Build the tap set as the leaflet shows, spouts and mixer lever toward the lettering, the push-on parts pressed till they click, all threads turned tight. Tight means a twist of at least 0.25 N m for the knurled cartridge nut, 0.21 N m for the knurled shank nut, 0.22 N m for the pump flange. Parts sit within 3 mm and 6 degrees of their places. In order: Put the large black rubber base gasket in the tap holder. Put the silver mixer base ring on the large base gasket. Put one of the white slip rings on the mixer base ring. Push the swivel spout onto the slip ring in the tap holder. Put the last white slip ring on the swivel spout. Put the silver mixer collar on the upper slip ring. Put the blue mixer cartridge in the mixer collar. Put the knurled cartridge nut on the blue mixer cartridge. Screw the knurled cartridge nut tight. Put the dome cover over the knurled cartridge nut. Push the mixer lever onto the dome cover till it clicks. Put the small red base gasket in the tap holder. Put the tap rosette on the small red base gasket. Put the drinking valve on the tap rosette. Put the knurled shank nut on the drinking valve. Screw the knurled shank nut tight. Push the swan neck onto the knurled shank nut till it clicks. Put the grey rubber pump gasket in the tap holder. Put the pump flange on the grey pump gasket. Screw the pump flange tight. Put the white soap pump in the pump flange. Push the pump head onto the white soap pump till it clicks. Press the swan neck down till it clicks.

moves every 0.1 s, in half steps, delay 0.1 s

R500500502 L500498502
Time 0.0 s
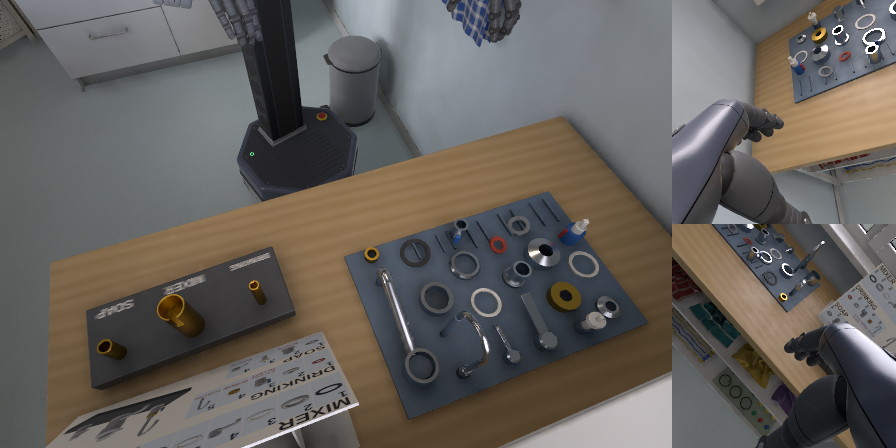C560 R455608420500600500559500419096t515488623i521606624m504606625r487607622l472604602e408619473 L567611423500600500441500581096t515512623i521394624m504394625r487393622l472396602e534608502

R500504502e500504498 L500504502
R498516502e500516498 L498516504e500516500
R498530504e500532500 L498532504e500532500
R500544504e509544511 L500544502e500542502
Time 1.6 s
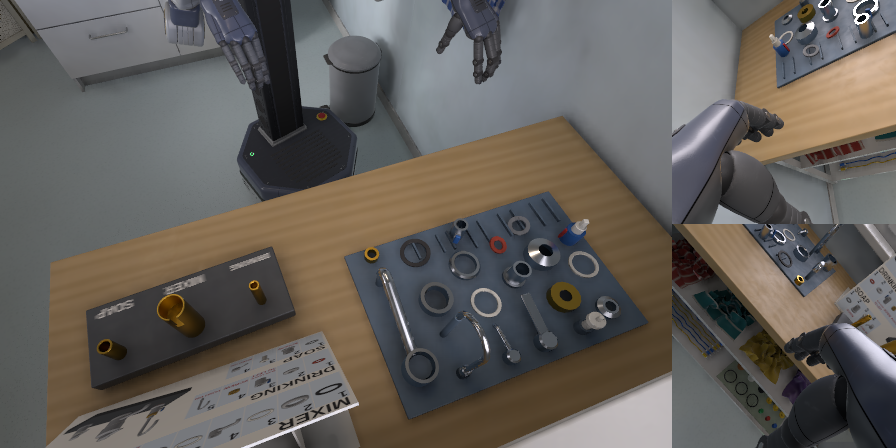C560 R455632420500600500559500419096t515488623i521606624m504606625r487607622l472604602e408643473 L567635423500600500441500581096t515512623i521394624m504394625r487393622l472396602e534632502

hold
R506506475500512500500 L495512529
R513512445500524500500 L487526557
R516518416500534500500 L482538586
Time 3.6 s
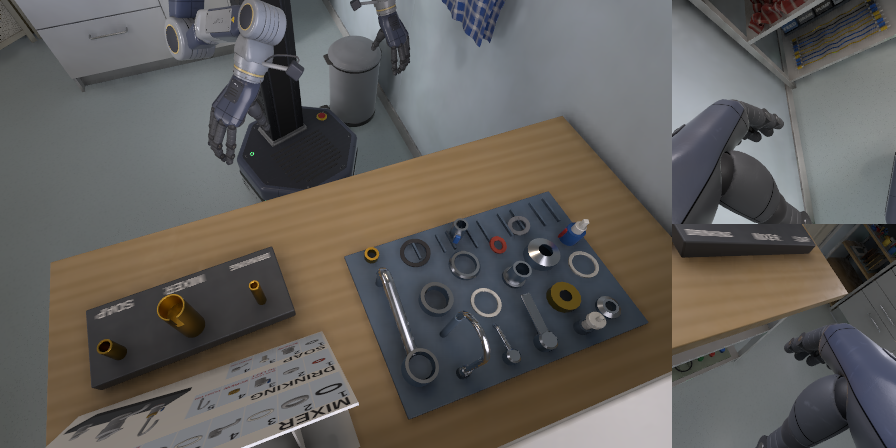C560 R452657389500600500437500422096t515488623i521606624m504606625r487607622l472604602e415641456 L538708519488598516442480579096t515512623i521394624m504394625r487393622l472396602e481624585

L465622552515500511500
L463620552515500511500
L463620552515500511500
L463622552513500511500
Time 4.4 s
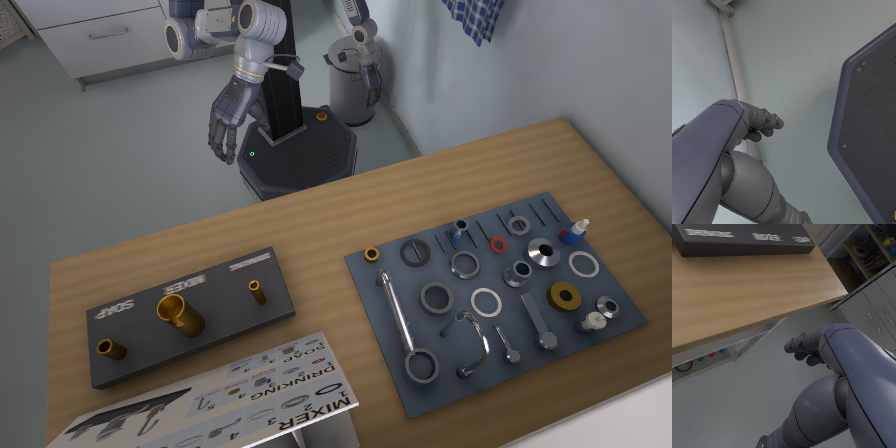C560 R452657389500600500438500422096t515488623i521606624m504606625r487607622l472604602e415641456 L522763543472588537448453571096t515512623i521394624m504394625r487393622l472396602e496638572

L482554526506500503500
L489526515
hold
L498500502
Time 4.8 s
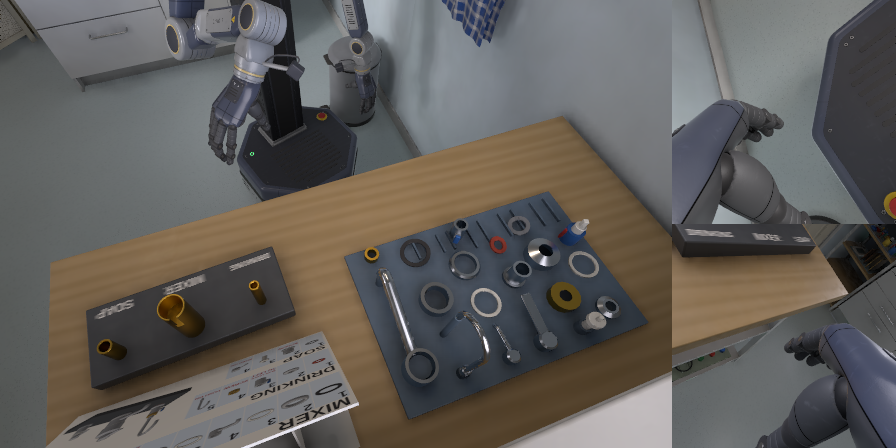C560 R452657389500600500438500422096t515488623i521606624m504606625r487607622l472604602e415641456 L520768546471587539448452571096t515512623i521394624m504394625r487393622l472396602e501640568

hold
L500500500
hold
hold
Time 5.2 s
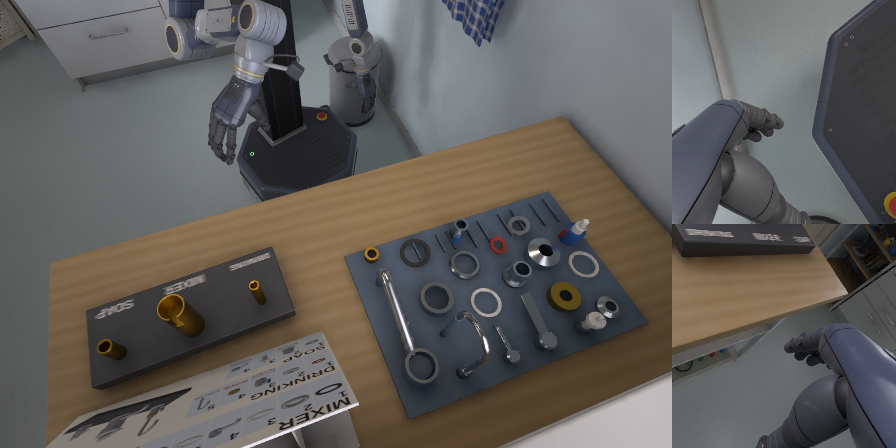C560 R452657389500600500438500422096t515488623i521606624m504606625r487607622l472604602e415641456 L520768546471587539448451571096t515512623i521394624m504394625r487393622l472396602e501640568

R498498502
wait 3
Ri499500500m500493500r500499500
Ri497500500m500467494r500480501l501492504
Ri495500500m501445473r501448487l503463506
Ri495500500m502450457r502438457l507439486
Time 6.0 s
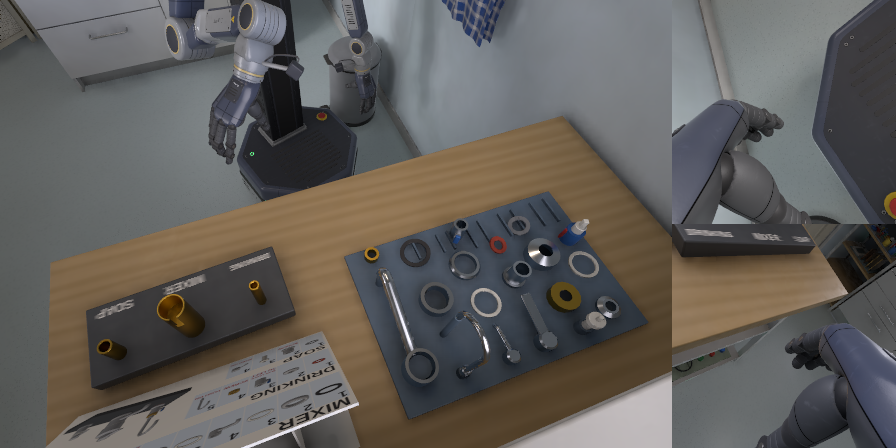C560 R452657389500600500437500422085t515488623i518605624m504571617r488581621l473591608e415641456 L520768546471587539448451571096t515512623i521394624m504394625r487393622l472396602e501640568

Rm502473461r502459447l506447460
Rl504474456
Rm500497492r501499488l500497474
Rm500500495r500500498l500500492
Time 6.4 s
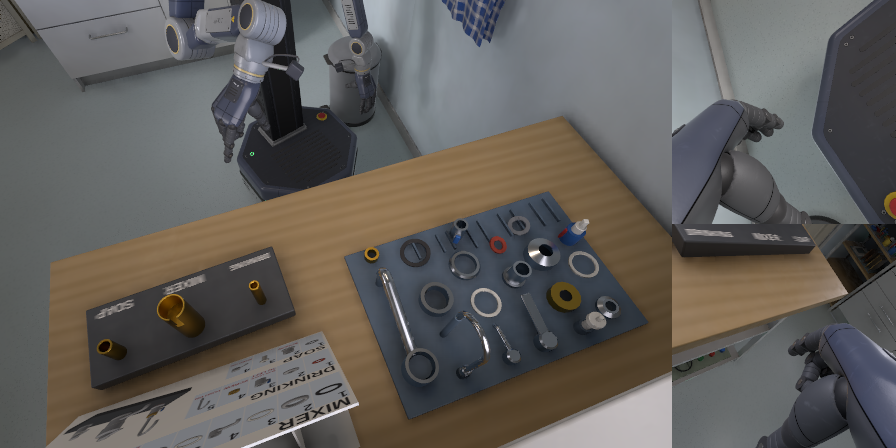C560 R452657389500600500437500422072t515488623i515605624m506543578r490540569l478538565e415641456 L520768546471587539448451571096t515512623i521394624m504394625r487393622l472396602e501640568

Rm500500496r500500498l501500498
Rr500500496l501500496 B504500502
Rr500500498l500501497 B512501505
Rr500500499l500500498 B523501509
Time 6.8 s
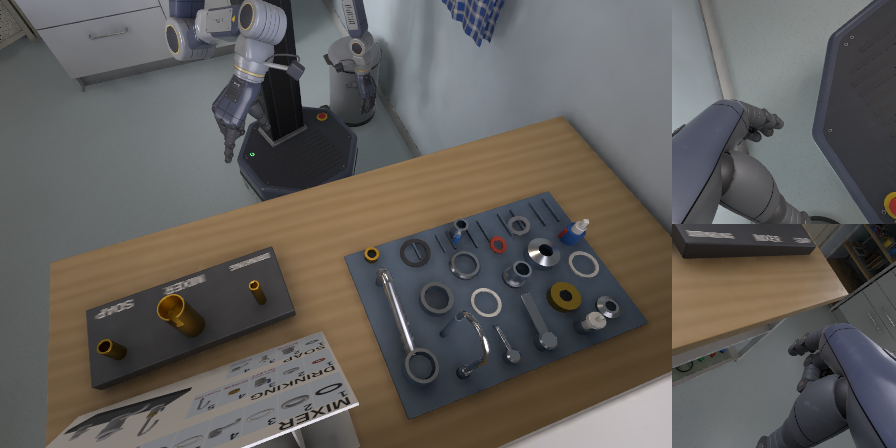C560 R454657388500600499438500421072t515488623i515605624m506543574r490540567l479539560e417641454 L521768545471588539448452570096t515512623i521394624m504394625r487393622l472396602e502640567

Rl500500499 B533502513
B541503516
B548503519
B554503521
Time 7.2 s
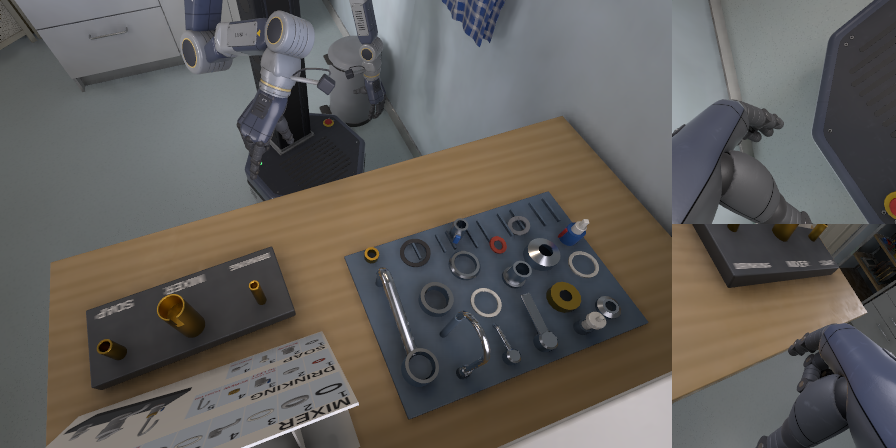C560 R473657374500600500442500419072t515488623i515605624m506543574r490540567l479539560e432641438 L532768534469588537444452568096t515512623i521394624m504394625r487393622l472396602e512640555

B558504523
B560505524
B561504524
B560504523
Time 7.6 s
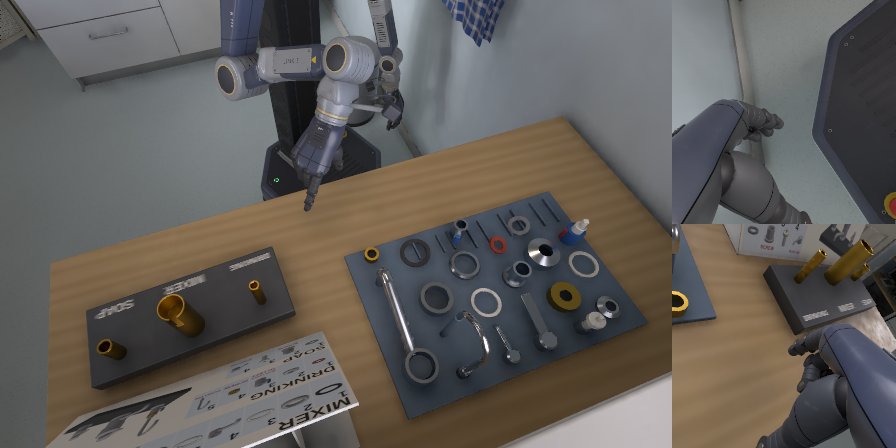C560 R502657355500600500448500415072t515488623i515605624m506543574r490540567l479539560e456641416 L549768519466587535440451563096t515512623i521394624m504394625r487393622l472396602e527640539

B557504522
B552504520
L498500502500500500500 B545503518
B537502515
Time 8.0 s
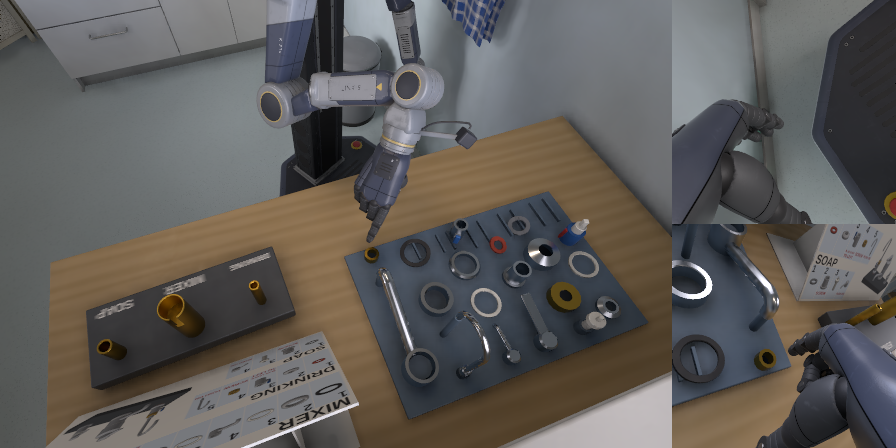C560 R528657340500600500454500411072t515488623i515605624m506543574r490540567l479539560e479641399 L565768507464587533436451559096t515512623i521394624m504394625r487393622l472396602e542640525

B529502512
B520501508
B509500504
hold
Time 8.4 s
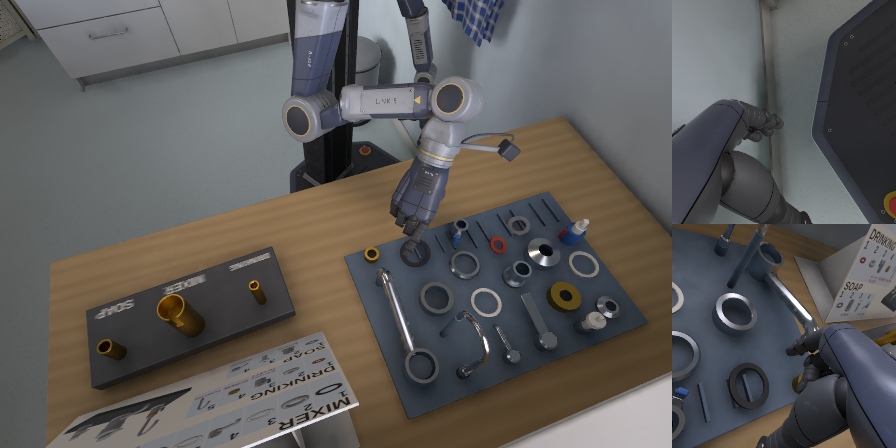C560 R539657335500600500456500410072t515488623i515605624m506543574r490540567l479539560e488641392 L571769503463587532434451557096t515512623i521394624m504394625r487393622l472396602e547640520

hold
hold
Re492492483
Re477482464
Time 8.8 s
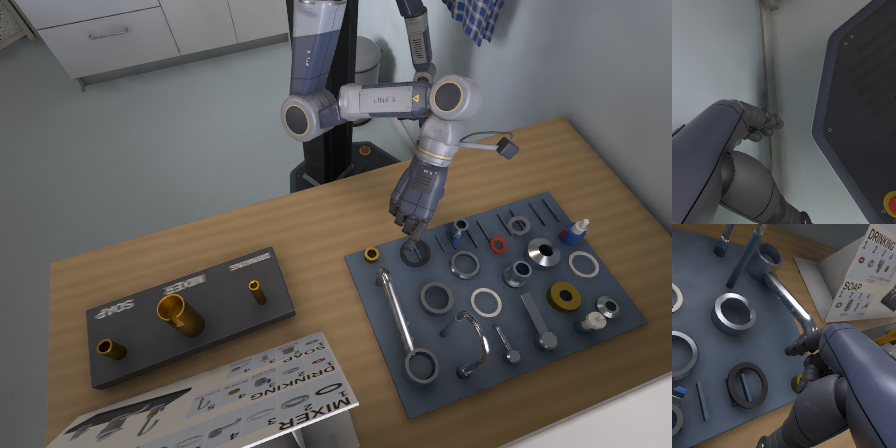C560 R538657336500600500456500410072t515488623i515605624m506543574r490540567l479539560e487640391 L570768503463587532434451558096t515512623i521394624m504394625r487393622l472396602e547640520

Re467472451
Re465464445
Re466458443
Re470454443
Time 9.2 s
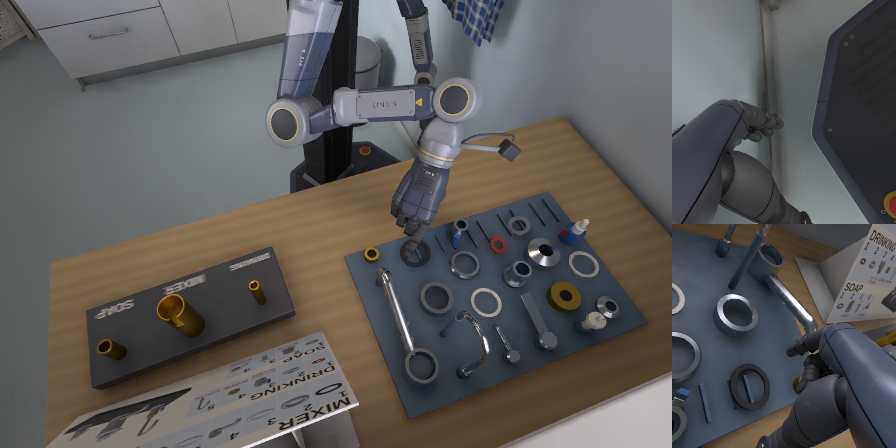C560 R538657335500600499456499410072t515488623i515605624m506543574r490540567l479539559e479633379 L570768503463587532434451558096t515512623i521394624m504394625r487393622l472396602e547640520

Re474450442
Re476444442
Re481438444
Re487434445
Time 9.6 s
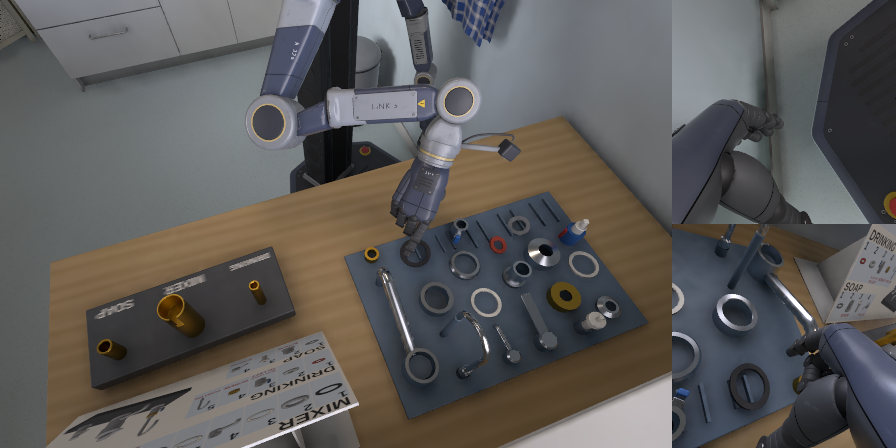C560 R538657335500600499456499410072t515488623i515605624m506543574r490540567l479539559e474621367 L570768503463587532434451557096t515512623i521394624m504394625r487393622l472396602e547640520

Re491432447
Re495428450
Re502426456
Re503450472
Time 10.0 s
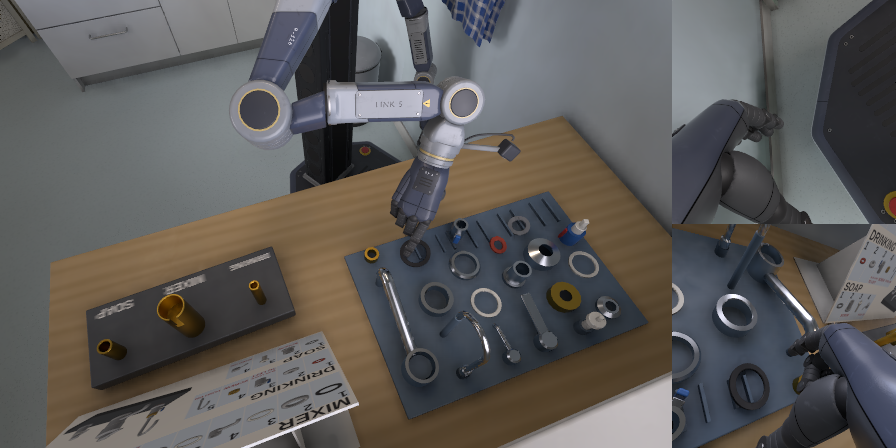C560 R538657335500600499456499410072t515488623i515605624m506543574r490540567l479539559e472605356 L570768503463587532434451558096t515512623i521394624m504394625r487393622l472396602e547640520

hold
hold
hold
hold
hold
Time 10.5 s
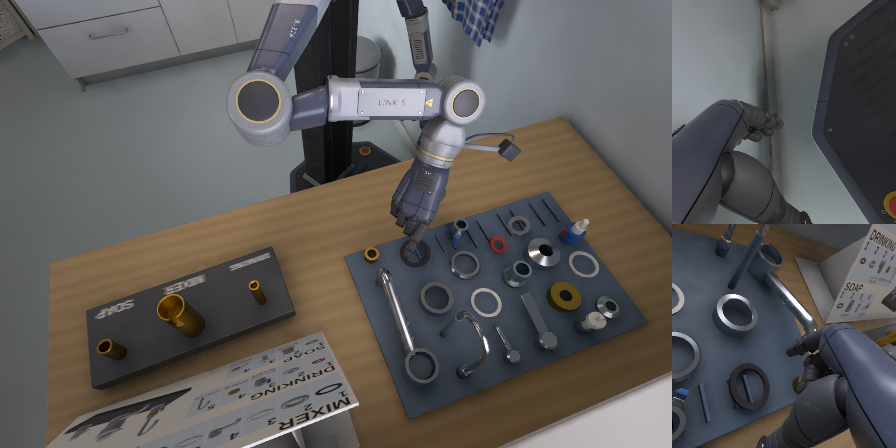C560 R538657335500600500456500410072t515488623i515605624m506543574r490540567l479539559e473603355 L570768503463587532434451558096t515512623i521394624m504394625r487393622l472396602e547641520

R502514502t500508502i500486502
R506530503t500512501i500482498
R508534503500498500500t500512501i500485496
R506528501t500510498i500488485
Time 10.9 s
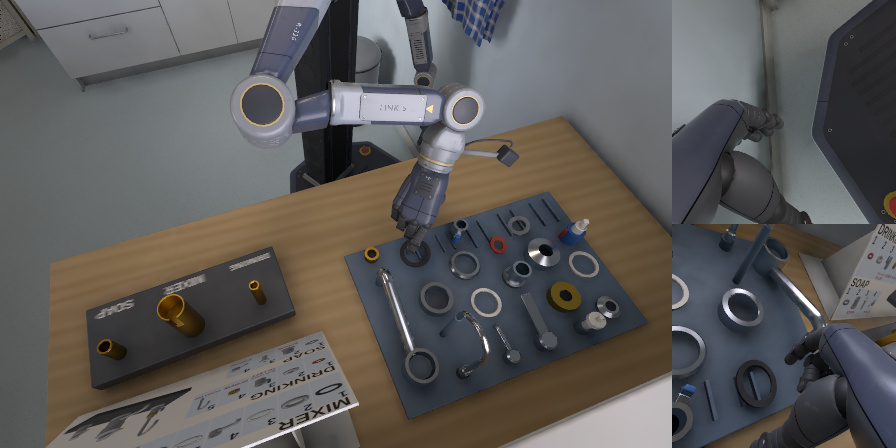C560 R540663335500600500456500410051t515499625i515587622m506543574r490540567l479539559e474605355 L571768503463587532434451558096t515512623i521394624m504394625r487393622l472396602e547641520

R502514502t500509493i501489485
Rt500512486i501490489
Rt501511484i502490496
Rt501511489i502489500
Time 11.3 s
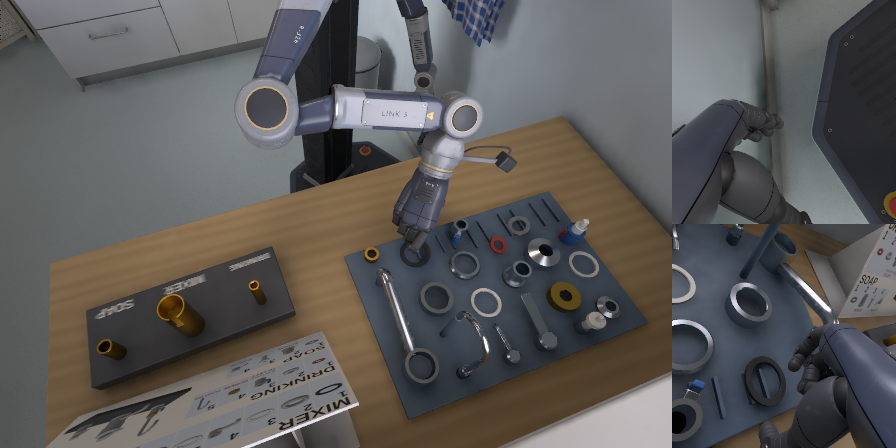C560 R540665335500600500457500410028t516515609i517572608m506543574r490540567l479539559e474606356 L571768503463587532434451558096t515512623i521394624m504394625r487393622l472396602e547641520

Rt501511495i501495500
Rt501510499i500496500
Rt500502499i500498499r500500499
R500498502t500503498i501492497m500500498r500501498l500501498
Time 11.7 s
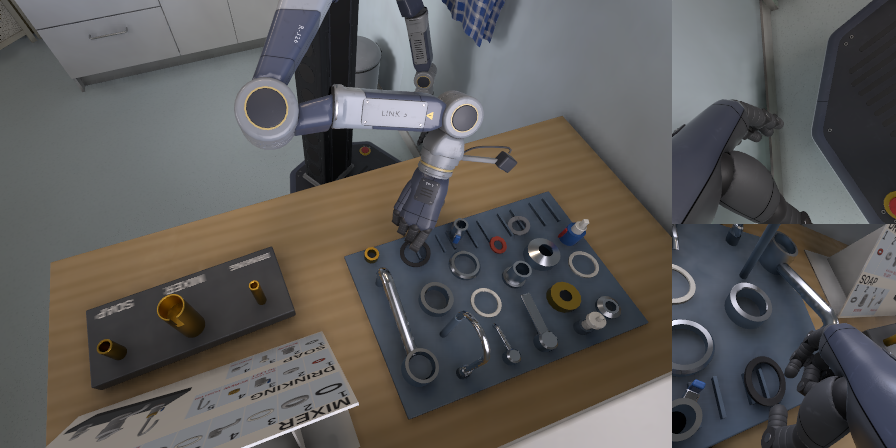C560 R540665335500600500457500410015t517525607i517566608m506543574r490540566l479539559e474606356 L571768503463587532434451558096t515512623i521394624m504394625r487393622l472396602e547641520

Rt500501500i500499500m500501500r500501500l501500500
Rt501503500m500500501l500500501
Rt500502500i500500501m500500501l500500501
Rt500502500i500501500
hold
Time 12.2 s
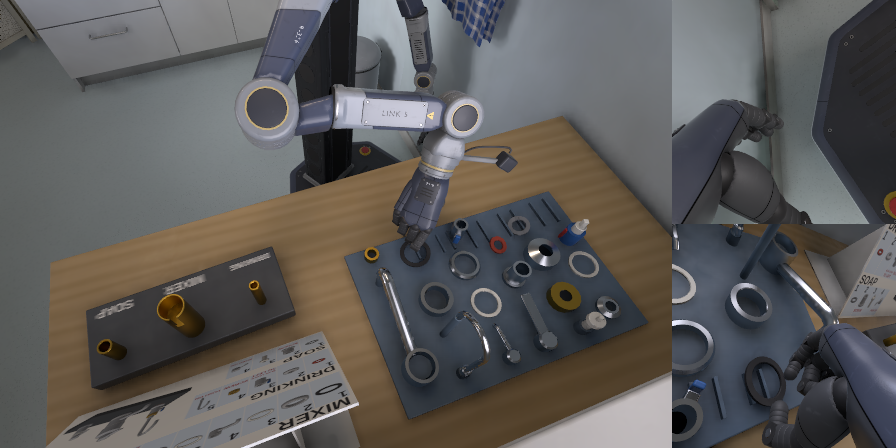C560 R540665335500600500457500410011t517528606i518565607m506543574r490541566l478539559e474606356 L571768503463587532434451558096t515512623i521394624m504394625r487393622l472396602e547641520

hold
R500510502500498500500e502498498
R502532502498496500500e504504502
R504542502498496500500e505512506
R504540504e507514505
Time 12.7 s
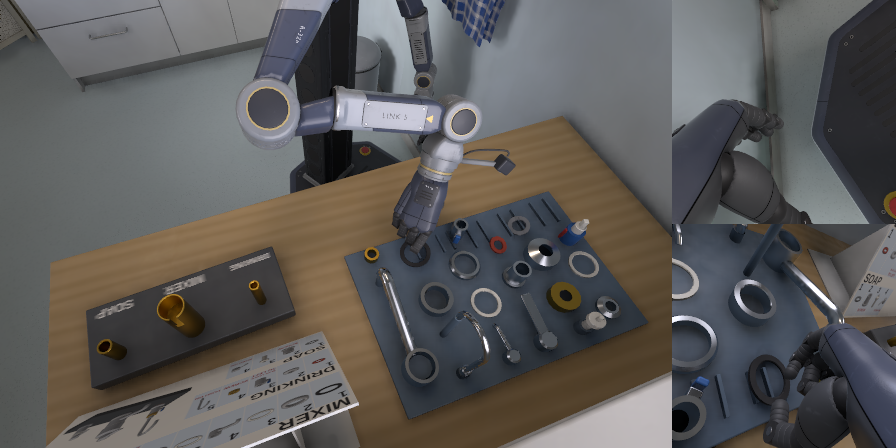C560 R540669335500600499458499409012t517528606i518565607m506543574r490541566l478539559e475607356 L570768503463587532434451558096t515512623i521394624m504394625r487393622l472396602e547640520

R502526504
R500510504
hold
hold
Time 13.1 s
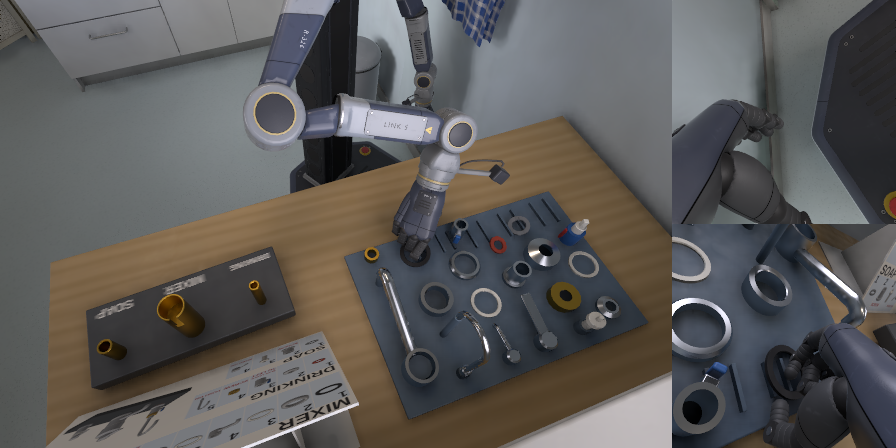C560 R541674336500600499459499409012t517528606i518565607m506543574r490541566l478539559e476609357 L571768503463587532434451558096t515512623i521394624m504394625r487393622l472396602e547641520

Rt500505500i500495500
hold
Ri500495500
Rt500502500i500495500
